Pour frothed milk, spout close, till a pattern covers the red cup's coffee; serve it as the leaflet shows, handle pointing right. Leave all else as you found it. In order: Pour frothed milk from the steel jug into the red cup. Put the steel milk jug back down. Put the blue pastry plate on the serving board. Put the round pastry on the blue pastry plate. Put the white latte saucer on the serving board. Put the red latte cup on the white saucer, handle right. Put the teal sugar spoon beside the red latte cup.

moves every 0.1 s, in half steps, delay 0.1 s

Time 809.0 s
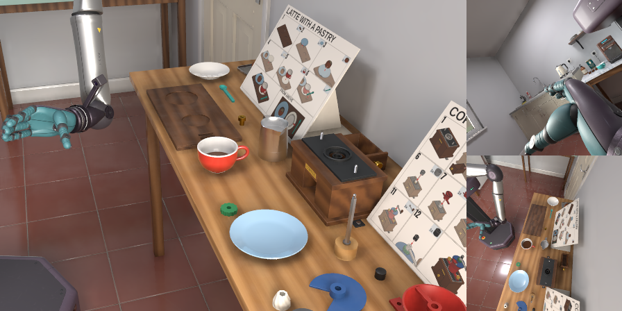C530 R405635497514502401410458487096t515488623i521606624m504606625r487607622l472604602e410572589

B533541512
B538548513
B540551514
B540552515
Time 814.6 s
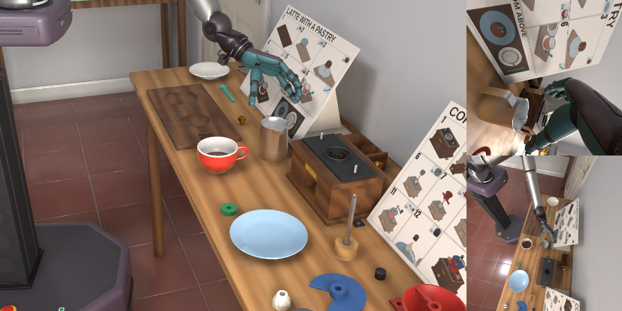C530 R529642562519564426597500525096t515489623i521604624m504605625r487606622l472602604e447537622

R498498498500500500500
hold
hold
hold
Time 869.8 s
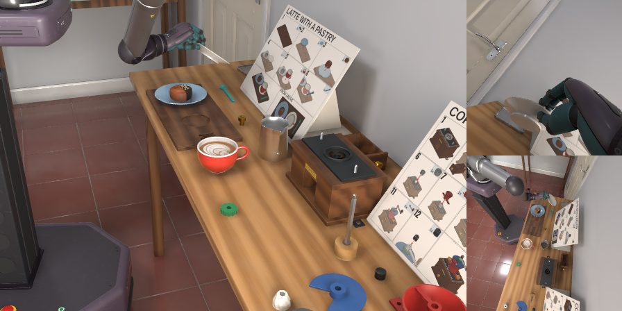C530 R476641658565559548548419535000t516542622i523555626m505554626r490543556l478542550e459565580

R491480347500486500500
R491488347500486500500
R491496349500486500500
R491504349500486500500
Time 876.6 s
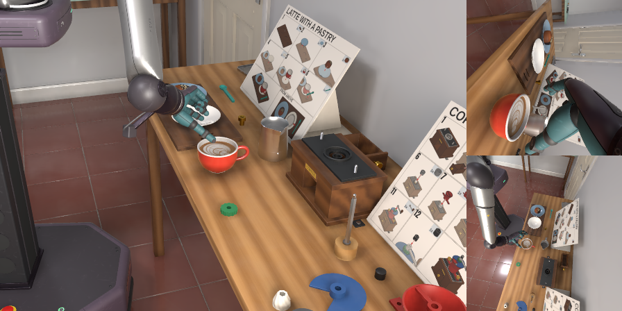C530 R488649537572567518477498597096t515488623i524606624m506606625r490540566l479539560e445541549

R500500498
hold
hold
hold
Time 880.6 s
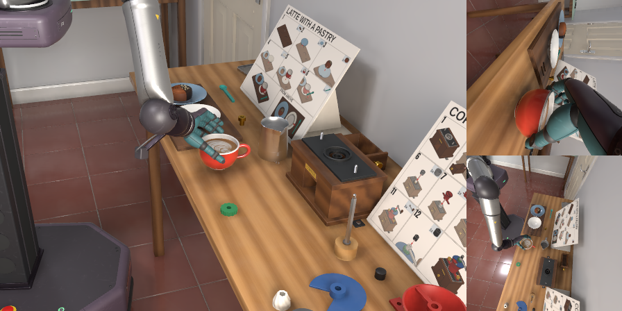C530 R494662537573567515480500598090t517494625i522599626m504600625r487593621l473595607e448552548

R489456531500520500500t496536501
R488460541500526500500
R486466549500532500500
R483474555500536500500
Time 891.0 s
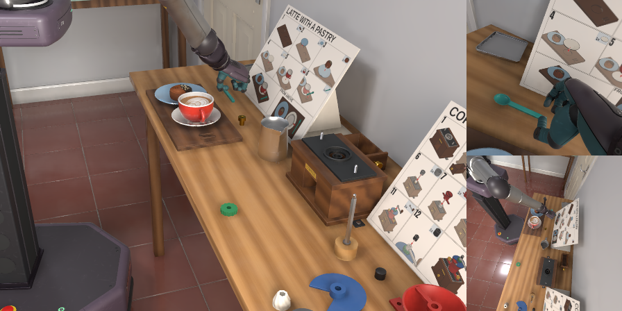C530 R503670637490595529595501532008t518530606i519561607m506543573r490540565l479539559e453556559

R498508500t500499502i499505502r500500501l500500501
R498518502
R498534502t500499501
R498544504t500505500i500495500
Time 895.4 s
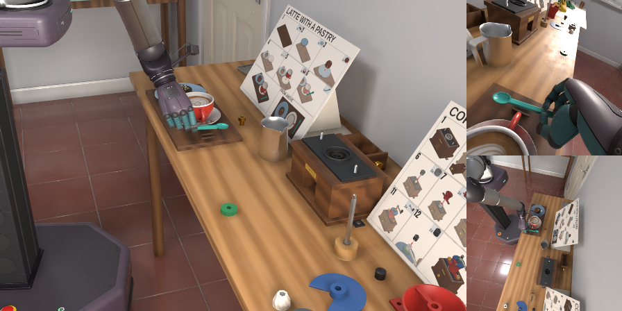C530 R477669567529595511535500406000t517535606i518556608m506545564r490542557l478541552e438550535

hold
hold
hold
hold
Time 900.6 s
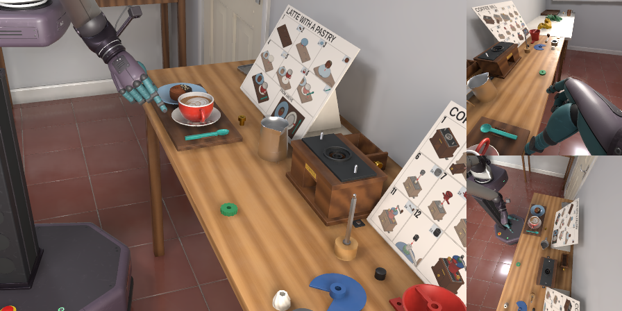C530 R458638552556581518530500405072t515488623i515606624m506543574r490540566l479539559e405528518

hold
hold
hold
hold
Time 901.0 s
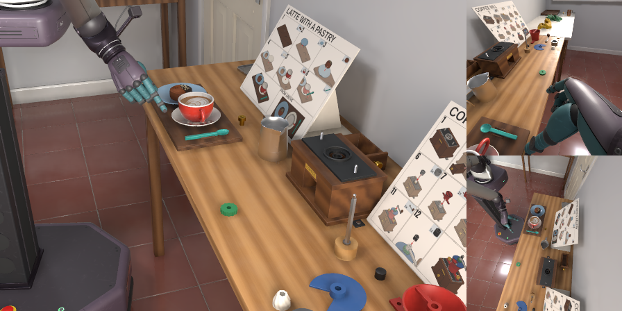C530 R458638552556581518530500405072t515488623i515606624m506543574r490540566l479539559e405528518

hold
hold
hold
hold
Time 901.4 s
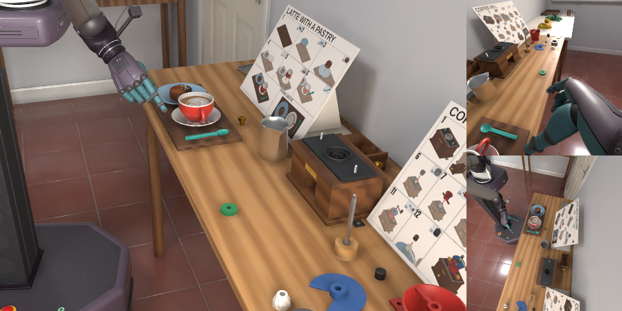C530 R458638552556581518530500405072t515488623i515606624m506543574r490540566l479539559e405528518

hold
hold
hold
hold
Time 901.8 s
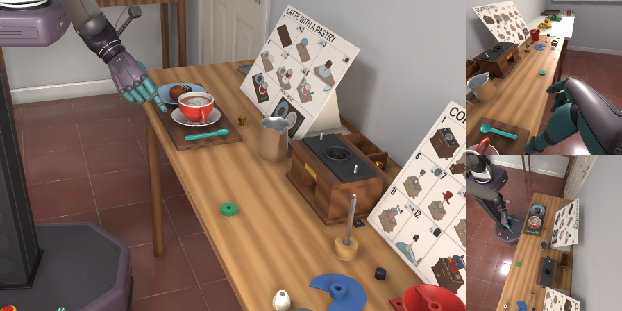C530 R458638552556581518530500405072t515488623i515606624m506543574r490540566l479539559e405528518

hold
hold
hold
hold
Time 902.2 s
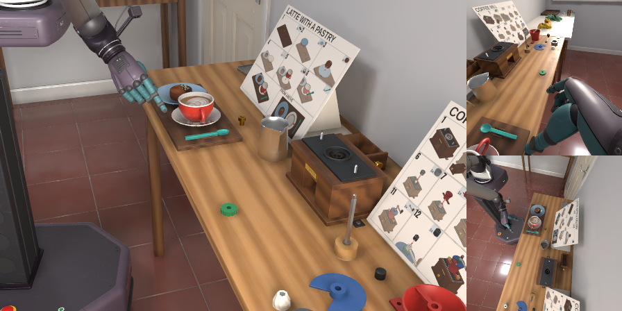C530 R458638552556581518530500405072t515488623i515606624m506543574r490540566l479539559e405528518

hold
hold
hold
hold
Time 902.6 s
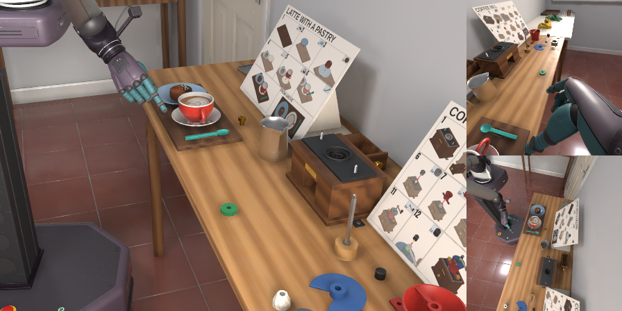C530 R458638552556581518530500405072t515488623i515606624m506543574r490540566l479539559e405528518

hold
hold
hold
hold
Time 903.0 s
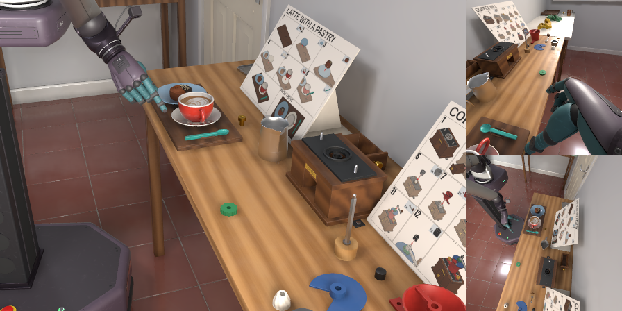C530 R458638552556581518530500405072t515488623i515606624m506543574r490540566l479539559e405528518

hold
hold
hold
hold
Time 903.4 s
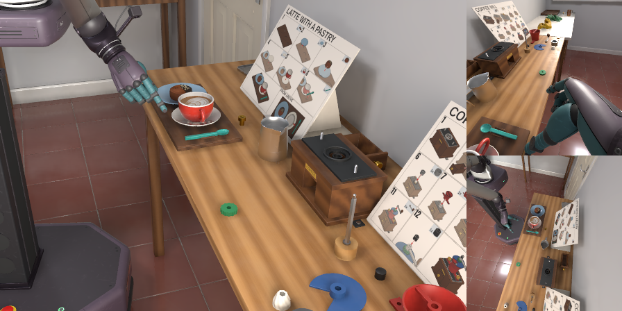C530 R458638552556581518530500405072t515488623i515606624m506543574r490540566l479539559e405528518

hold
hold
hold
hold
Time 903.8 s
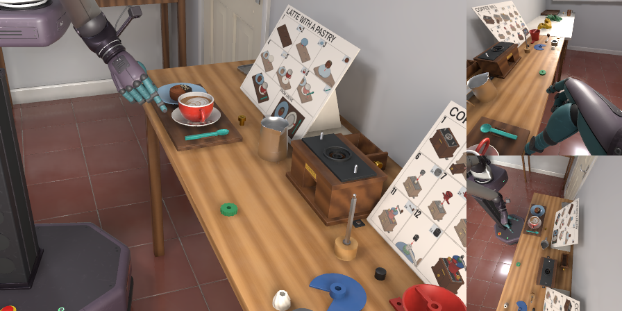C530 R458638552556581518530500405072t515488623i515606624m506543574r490540566l479539559e405528518

hold
hold
hold
hold
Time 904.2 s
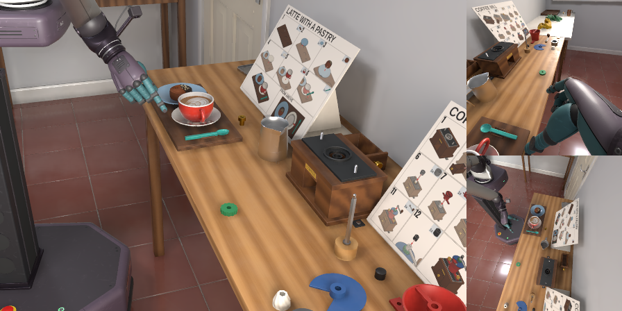C530 R458638552556581518530500405072t515488623i515606624m506543574r490540566l479539559e405528518

hold
hold
hold
hold
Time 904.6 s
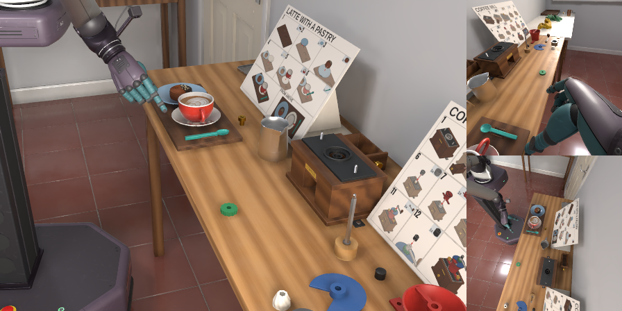C530 R458638552556581518530500405072t515488623i515606624m506543574r490540566l479539559e405528518

hold
hold
hold
hold
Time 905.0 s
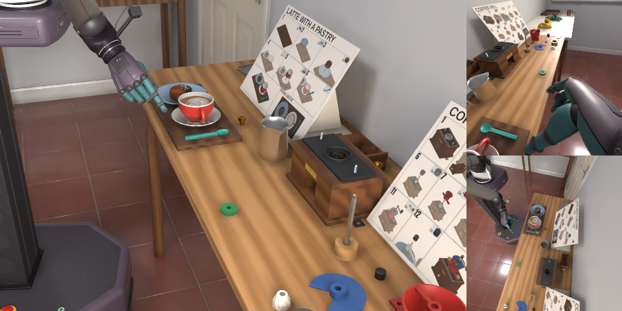C530 R458638552556581518530500405072t515488623i515606624m506543574r490540566l479539559e405528518

hold
hold
hold
hold
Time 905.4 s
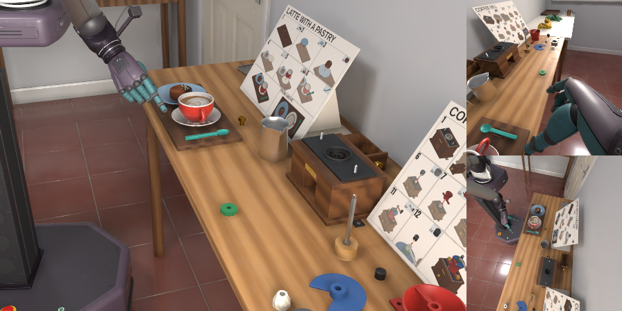C530 R458638552556581518530500405072t515488623i515606624m506543574r490540566l479539559e405528518

hold
hold
hold
hold
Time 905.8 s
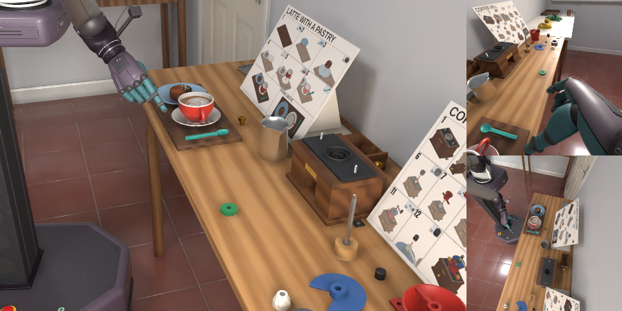C530 R458638552556581518530500405072t515488623i515606624m506543574r490540566l479539559e405528518

hold
hold
hold
hold
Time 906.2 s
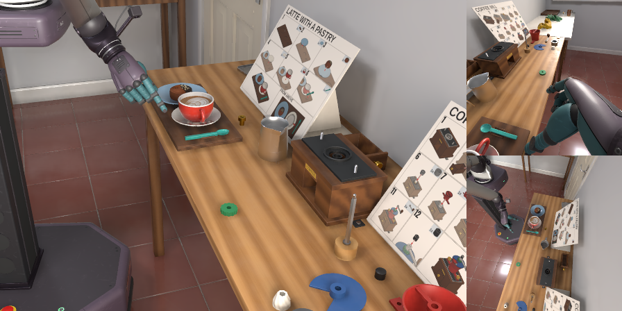C530 R458638552556581518530500405072t515488623i515606624m506543574r490540566l479539559e405528518

hold
hold
hold
hold
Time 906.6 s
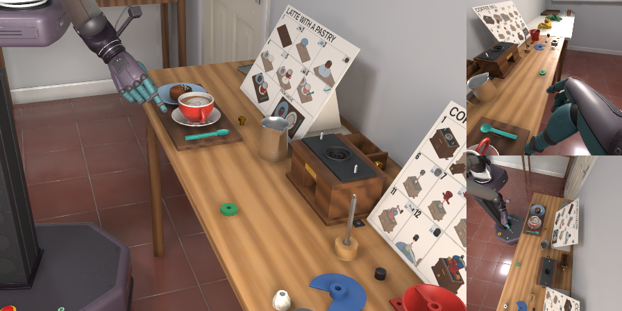C530 R458638552556581518530500405072t515488623i515606624m506543574r490540566l479539559e405528518

hold
hold
hold
hold
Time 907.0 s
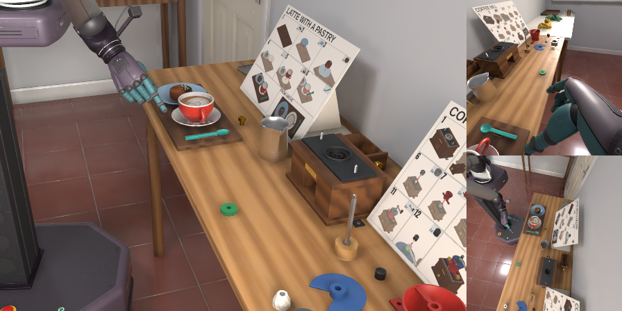C530 R458638552556581518530500405072t515488623i515606624m506543574r490540566l479539559e405528518

hold
hold
hold
hold
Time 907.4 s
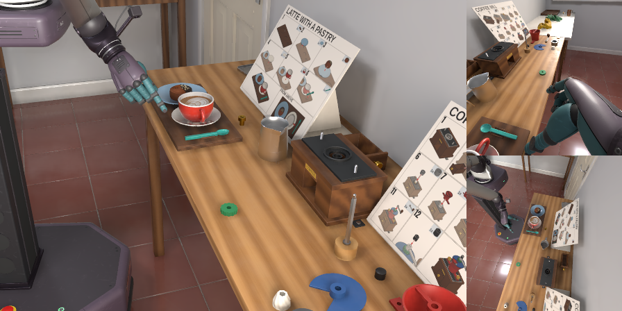C530 R458638552556581518530500405072t515488623i515606624m506543574r490540566l479539559e405528518

hold
hold
hold
hold
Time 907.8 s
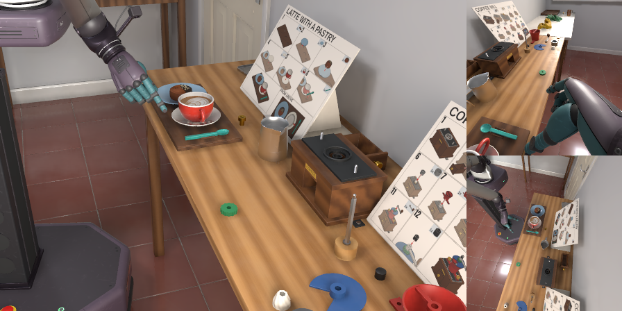C530 R458638552556581518530500405072t515488623i515606624m506543574r490540566l479539559e405528518

hold
hold
hold
hold
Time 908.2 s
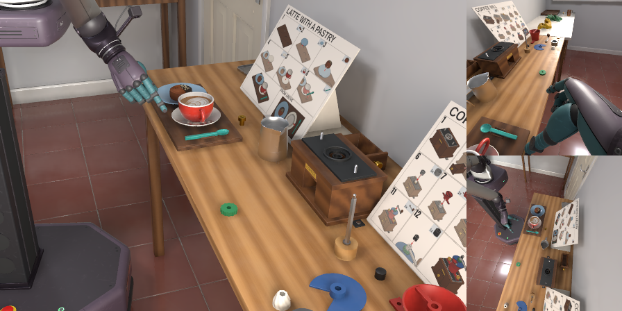C530 R458638552556581518530500405072t515488623i515606624m506543574r490540566l479539559e405528518

hold
hold
hold
hold
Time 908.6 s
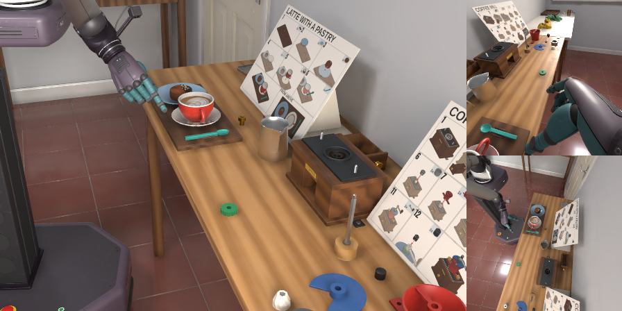C530 R458638552556581518530500405072t515488623i515606624m506543574r490540566l479539559e405528518

hold
hold
hold
hold
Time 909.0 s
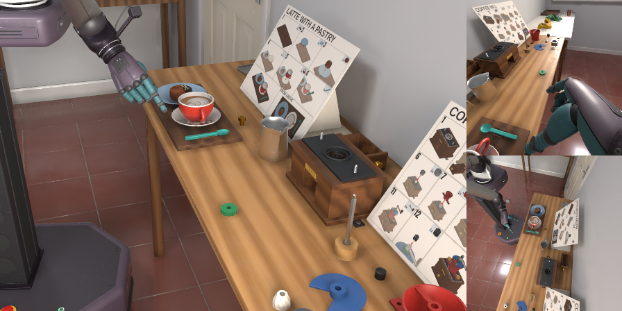C530 R458638552556581518530500405072t515488623i515606624m506543574r490540566l479539559e405528518

hold
hold
hold
hold
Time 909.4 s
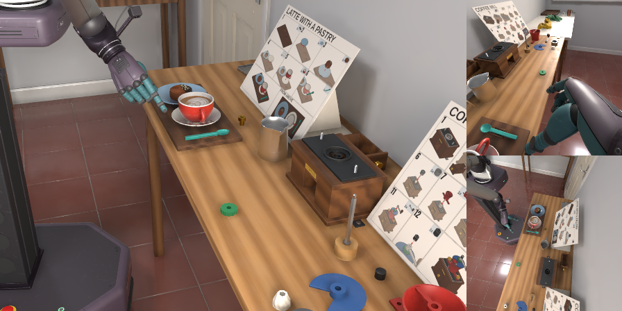C530 R458638552556581518530500405072t515488623i515606624m506543574r490540566l479539559e405528518

done
